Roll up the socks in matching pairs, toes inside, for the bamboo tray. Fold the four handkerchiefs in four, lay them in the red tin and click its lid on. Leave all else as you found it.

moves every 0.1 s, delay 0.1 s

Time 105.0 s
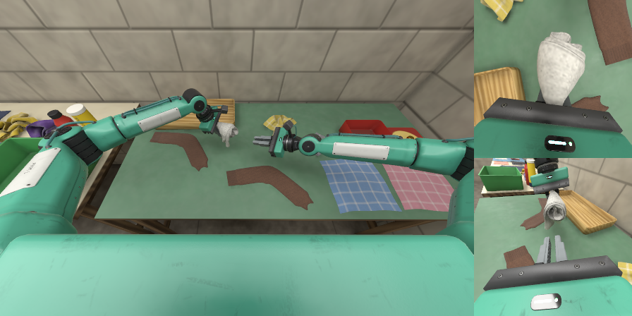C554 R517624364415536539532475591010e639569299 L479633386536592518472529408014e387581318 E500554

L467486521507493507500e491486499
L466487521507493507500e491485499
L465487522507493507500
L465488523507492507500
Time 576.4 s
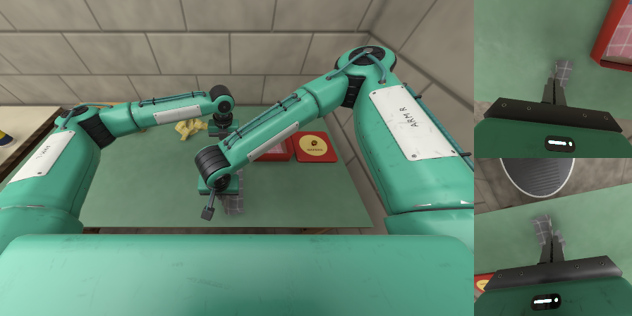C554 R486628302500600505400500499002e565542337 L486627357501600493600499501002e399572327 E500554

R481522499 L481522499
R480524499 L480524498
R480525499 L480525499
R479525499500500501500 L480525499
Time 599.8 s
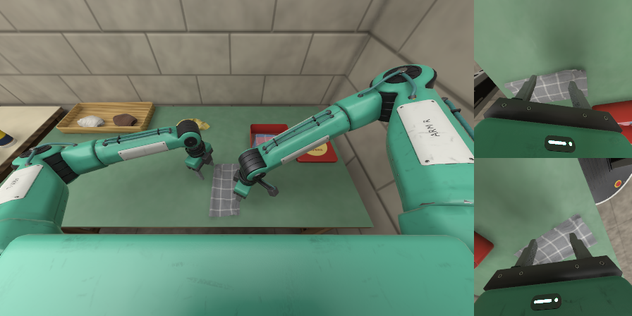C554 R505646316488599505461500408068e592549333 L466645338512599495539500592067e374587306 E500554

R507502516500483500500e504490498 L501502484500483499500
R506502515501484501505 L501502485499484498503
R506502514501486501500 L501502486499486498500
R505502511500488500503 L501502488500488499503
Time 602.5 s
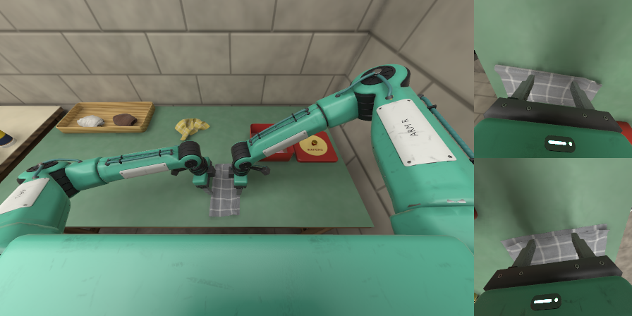C554 R500657328495600500501500400076e581551336 L472656329521598499502500600076e373596299 E500554

R497509499 L504509499
R498508499 L503508499
R499505500 L503505499
R500502499 L502502499
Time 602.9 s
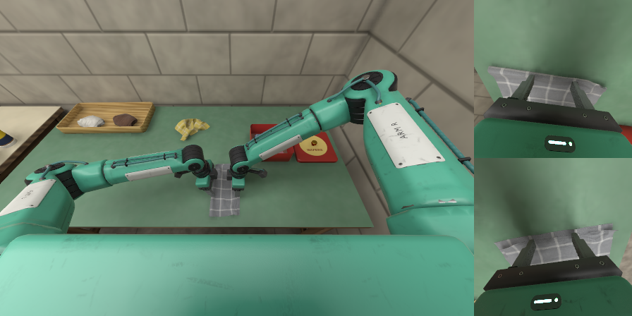C554 R499662328494600500501500400076e579554336 L473660329521598499502500600076e375598299 E500554

R500500499
hold
hold
hold
R501501499 L501501499
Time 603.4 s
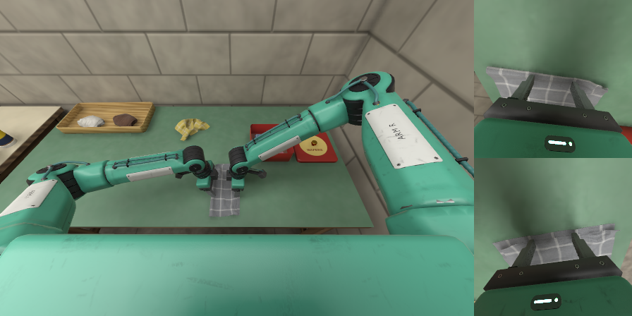C554 R498663328494600500501500400076e578555336 L474661329521598499502500600076e375599299 E500554

R501502499 L501502499
R501502499 L501502499
R500501499 L501502499
R500502499 L501502499
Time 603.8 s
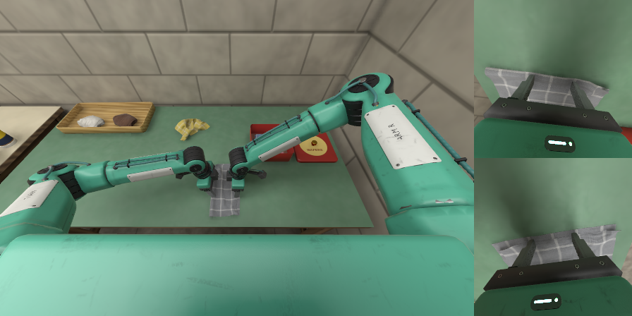C554 R499664328494600500501500400076e578555336 L474662329521598499502500600076e375599299 E500554

R501502499500500500494 L501502499500500500494
R501502500 L501502499
R501502500501500500500
L501503499
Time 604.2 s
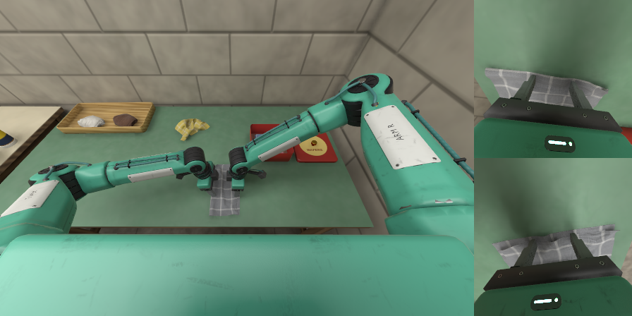C554 R498664328494600499501499400070e578556337 L474662329521598500502500600070e376599300 E500554

R501502500501500500494 L501502499499500500494
hold
R501502500501500500494 L501502498499500500494
hold
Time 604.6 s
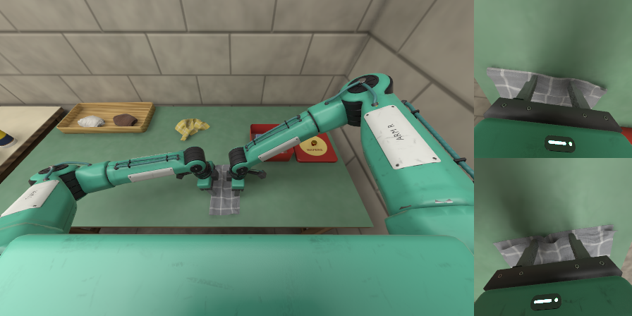C554 R498664328494600500501500400059e578556337 L474662330521598500502500600059e376599300 E500554

R501501500501500500497 L500502498499500500497
hold
R501502500501500500496 L500503498499500500496
hold
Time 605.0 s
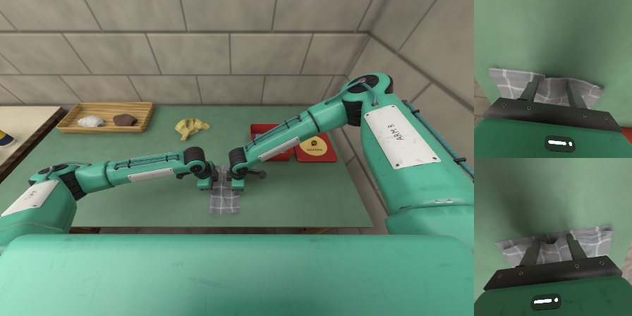C554 R498664328494600500501500400052e578556337 L474662330521598500502500600053e376599300 E500554

R501502500500500500494 L500502498499500500494
hold
L501502498499500501497
hold
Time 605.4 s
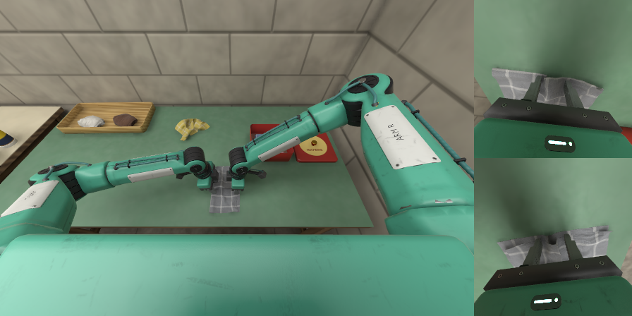C554 R498664328494600499501499400046e578556337 L474662330521598500502500600044e376599300 E500554

R501501500
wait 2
R501502500
L500503499500500500503
hold
L500502498
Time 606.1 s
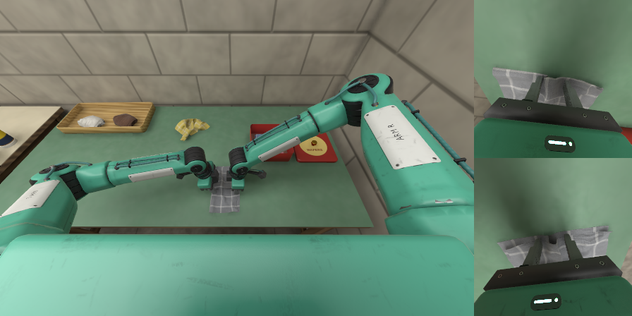C554 R498664328494600499501500400046e578556337 L474662330521598500502500600046e376599300 E500554

L500502499499500500497
hold
hold
L500503498
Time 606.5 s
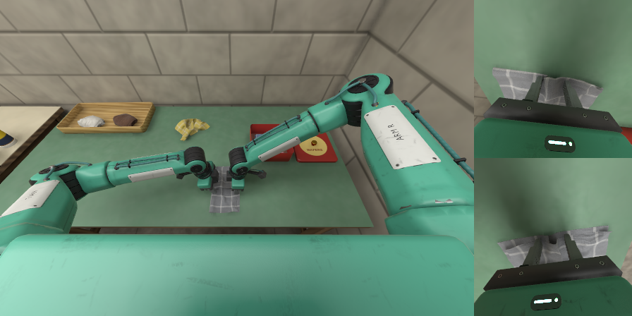C554 R498664328494600499501500400046e578556337 L474662330521598500502500600044e376599300 E500554

hold
hold
L500502499499500500503
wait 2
L500503499500500500497
hold
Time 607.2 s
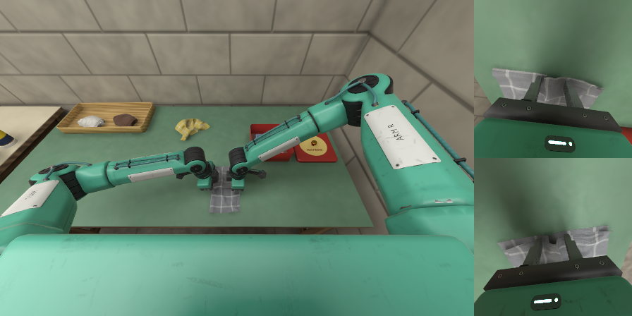C554 R498664328494600499501500400046e578556337 L474662329521598500502500600047e376599300 E500554

L500502499499500500490
L500502499499500500497
hold
hold
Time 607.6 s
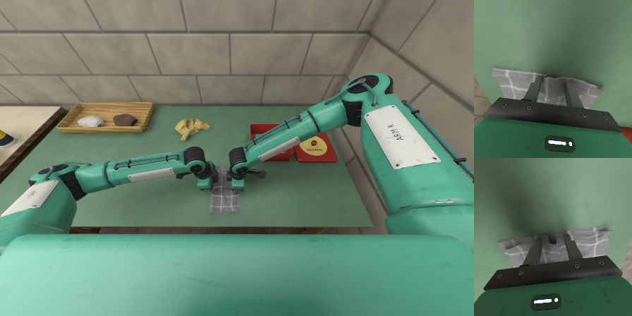C554 R498664328494600499501500400046e578556337 L474662330522598500503500600044e376599300 E500554

L500503498
R501501500
hold
R501502500 L500502498499500501503
hold
L500503499
L500503499500500500497
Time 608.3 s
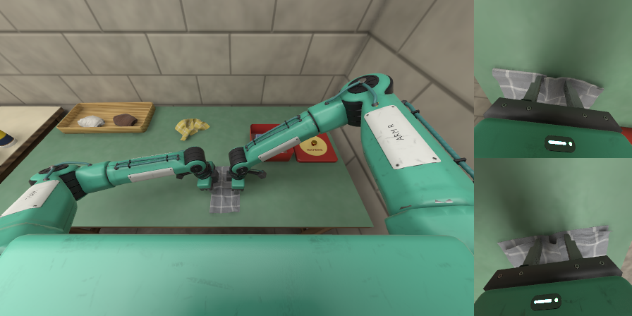C554 R498664328494600499501500400046e578556337 L474662329521598500503500600047e376599300 E500554

hold
L500502499
hold
hold
L500503499
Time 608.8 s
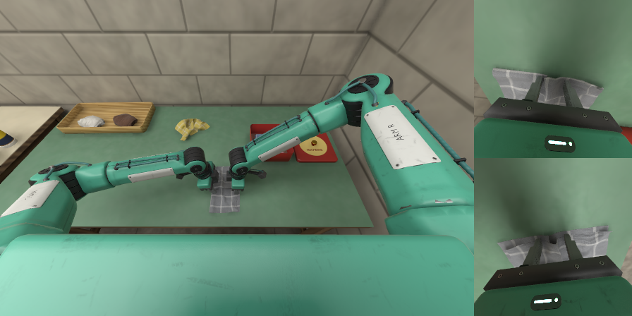C554 R498664328494600499501500400046e578556337 L474662329521598500503500600044e376599300 E500554

L500503499499499500503
hold
L500502499
L500502499500500500497
hold
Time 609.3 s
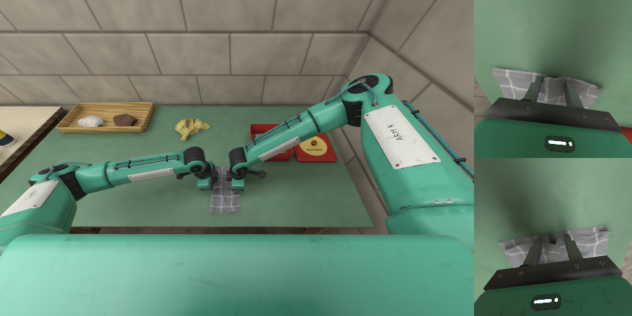C554 R498664328494600500501500400046e578556337 L474662329521598500502500600047e376600300 E500554

L500503499
hold
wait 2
L500502499499500501503
hold
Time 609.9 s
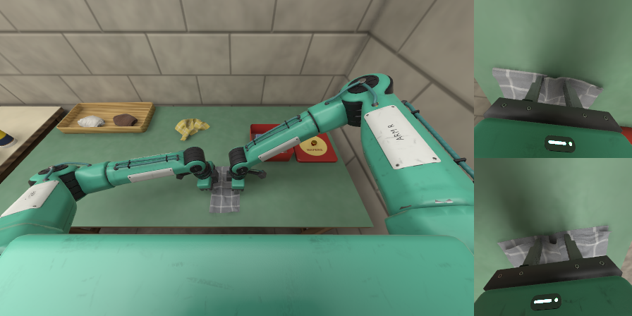C554 R498664328494600499501500400046e578556337 L474662330521598500502500600044e376600299 E500554

hold
R501502500501500500494 L500503499500500500494
hold
L500502498499500500497
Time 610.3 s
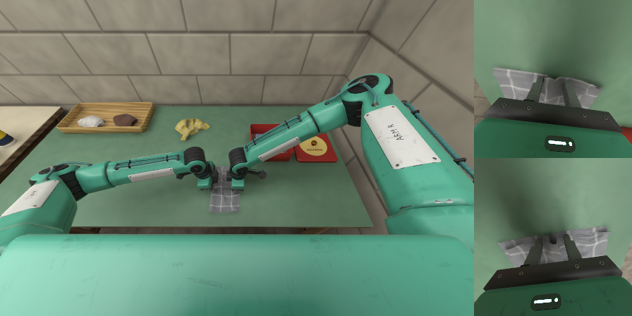C554 R498664328494600500502500400040e578556337 L474662330521598500502499600041e376600300 E500554

R501502500500501500497
hold
R501502500501500500500
R501501500501500500496 L500503498500500500496
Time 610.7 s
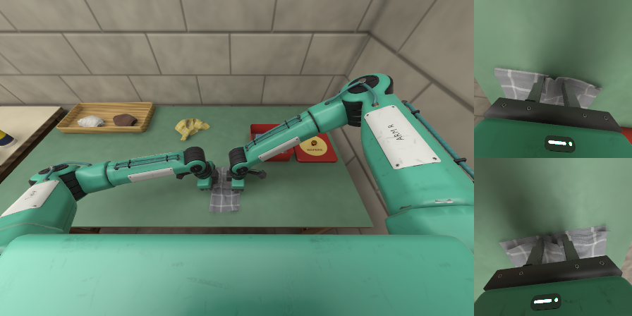C554 R498664328494600500501500400038e578556336 L474662329521598500502500600038e376600300 E500554

R501502500
R500502500500500500494 L500503498499500500494
hold
R501502500501500500494 L500502499499500501493
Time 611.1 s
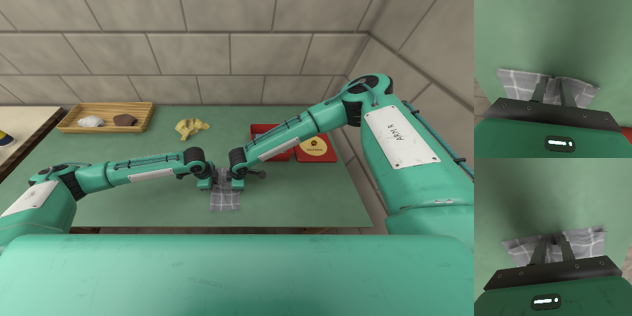C554 R498664328494600500501500400028e578556337 L474662329522598500502500600029e376600299 E500554

hold
R501502500500500500497 L501503499
L500503498500500500500
R501502500501500500496 L500503498500500500494
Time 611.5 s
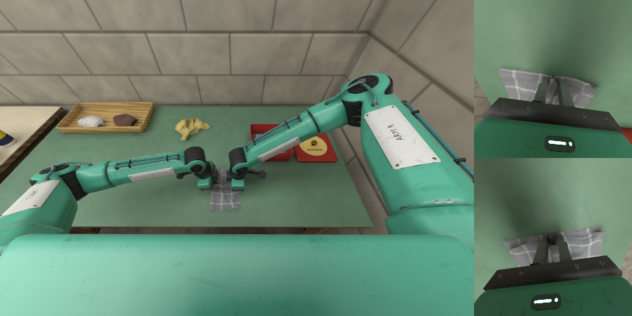C554 R498664328494600500501500400020e578556337 L474662330521598500502500600022e376600300 E500554

hold
R501501500500500500493 L500502499499500500494
R501502500
R501502500500500500494 L500503499500500500494
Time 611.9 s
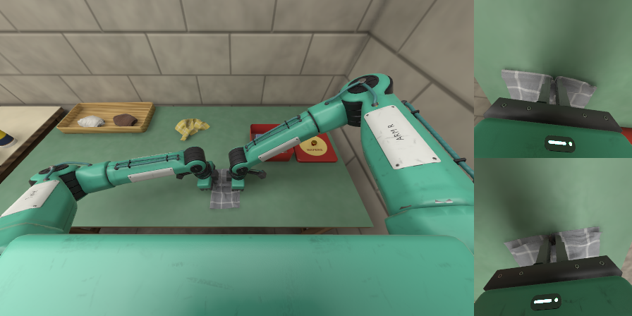C554 R498664328494600500501500400011e578556337 L474662329521598500502500600012e376600300 E500554

R501502500501500500494 L500503499500500500494
R501502500501500500495 L500502498
R501502500500501500495
R501502500500501500495
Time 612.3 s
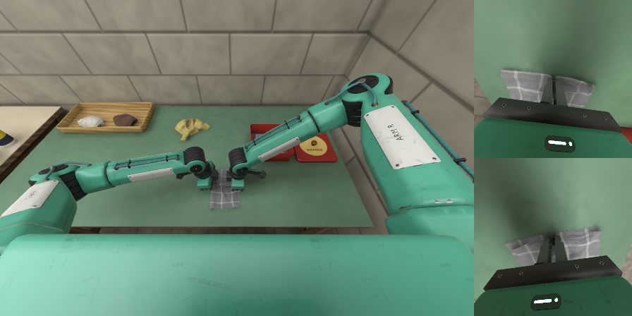C554 R498664328494600500502500400009e578556337 L474662330521598500502500600004e376600300 E500554

L500503498
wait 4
L500502498
hold
R501501499
L500503499
R501502500
hold
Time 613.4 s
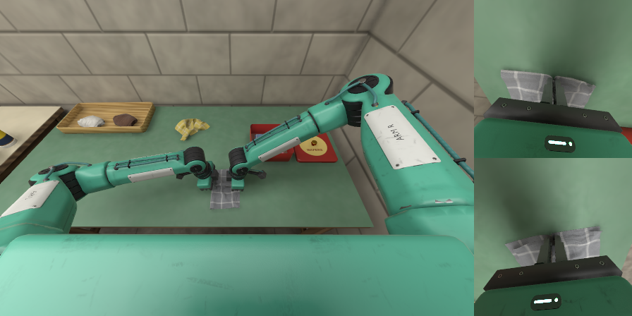C554 R498664328494600500501500400009e578556336 L474662329521598500502500600004e376600299 E500554

L500502498
hold
hold
L500503499
hold
hold
L500502499
hold
hold
hold
hold
L500503499
hold
hold
L500502499
hold
hold
hold
hold
L500503499
hold
hold
L500502499
hold
hold
hold
hold
hold
L500503499
hold
hold
L500502499
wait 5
L500503499
hold
hold
L500502499
hold
hold
hold
R501499499500500500510
R501499499500500500508
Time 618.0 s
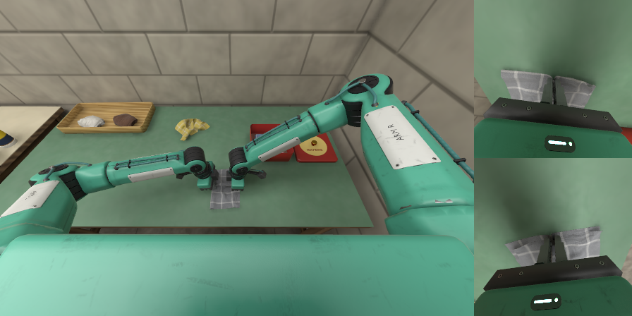C554 R498664328494600500501500400009e578556337 L474662330521598500502500600004e376600300 E500554

R501499500
R501498500
R503498499500500504500
R505498499500500509500
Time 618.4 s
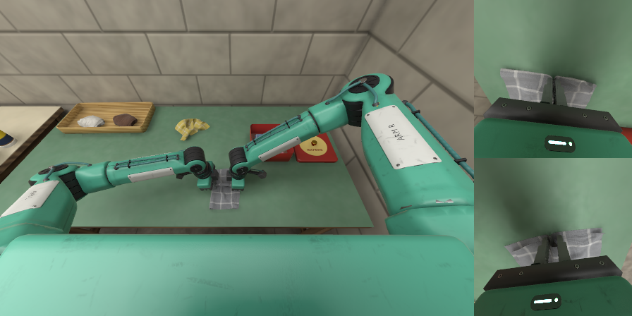C554 R499663328494600500501500400017e579556336 L474662329521598499502500600004e376600299 E500554

R506499499500500511500
R506499500500500511500
R506500499500499511500
R505500499500499510500
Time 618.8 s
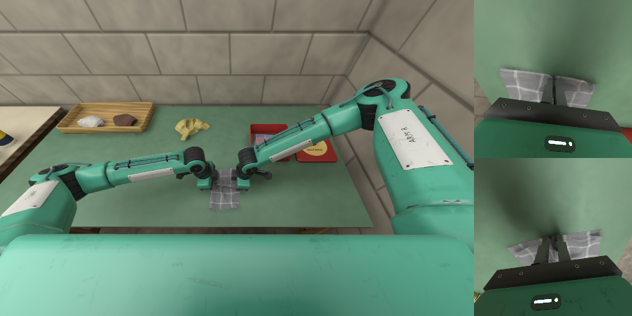C554 R500663328481598500501500400017e589558334 L474662329521598499502500600004e375600299 E500554

R504500499500500507500
R501500499
R500501499
hold
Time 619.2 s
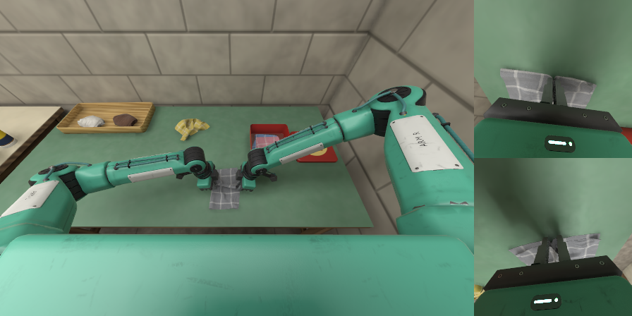C554 R502663328471596499501500400017e596560331 L474662329521598499502500600004e375600299 E500554

hold
hold
R500499499500500500496
hold
hold
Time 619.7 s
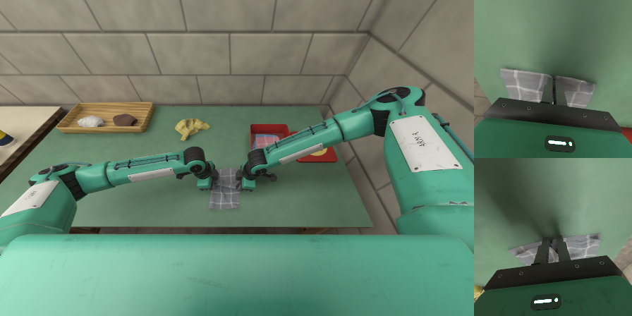C554 R502663328471596499501500400016e596560331 L474662329521598499502500600004e376600299 E500554

hold
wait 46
R501500499501500500497
R501500499501500500506
hold
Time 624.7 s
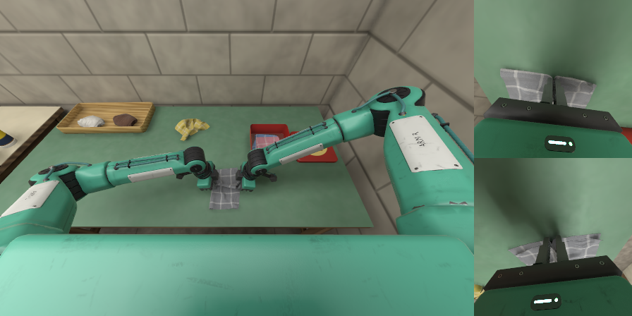C554 R502663328471596500501500400009e597560331 L474662329521598499502500600004e376600299 E500554

hold
R500499500500500500495
R500499500500500500495
hold
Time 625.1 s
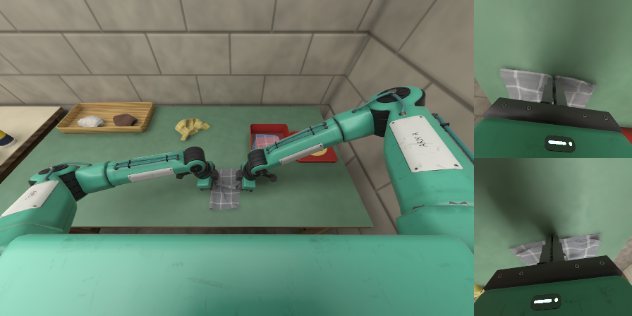C554 R502663328471596500501500400003e597560331 L474662329521598499502500600004e376600299 E500554

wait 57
R500496499500500499500 L500498498
R500491499 L500494498
R500486499500500499500e497486502 L501488499
R501484499500500498500e496485502 L501484499
